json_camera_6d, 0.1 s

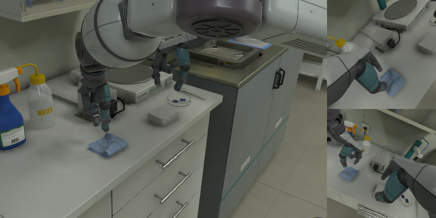R 13 -82 1103, -17 94 29, -83 -29 47, 31, tips 21 22 154, 22 93 155, 9 54 93. L -180 38 1037, 12 95 29, 56 17 -81, 24, tips 21 -27 153, 22 -89 155, 9 -54 92. Camera 594, 5 -89 -46
{"right": {"position": [0.013, -0.082, 1.103], "rotation": [-0.524, 0.163, -0.836, -0.835, -0.292, 0.466], "gripper": 0.031, "thumb": [0.021, 0.022, 0.154], "index": [0.022, 0.093, 0.155], "middle": [0.009, 0.054, 0.093]}, "left": {"position": [-0.180, 0.038, 1.037], "rotation": [0.818, -0.261, 0.512, 0.561, 0.170, -0.810], "gripper": 0.024, "thumb": [0.021, -0.027, 0.153], "index": [0.022, -0.089, 0.155], "middle": [0.009, -0.054, 0.092]}}

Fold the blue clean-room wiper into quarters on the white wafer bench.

{"right": {"position": [0.012, -0.082, 1.103], "rotation": [-0.524, 0.163, -0.836, -0.835, -0.293, 0.467], "gripper": 0.031, "thumb": [0.021, 0.022, 0.153], "index": [0.021, 0.094, 0.155], "middle": [0.009, 0.054, 0.093]}, "left": {"position": [-0.176, 0.040, 1.031], "rotation": [0.899, -0.203, 0.388, 0.431, 0.250, -0.867], "gripper": 0.024, "thumb": [0.021, -0.027, 0.153], "index": [0.022, -0.089, 0.155], "middle": [0.009, -0.054, 0.093]}}
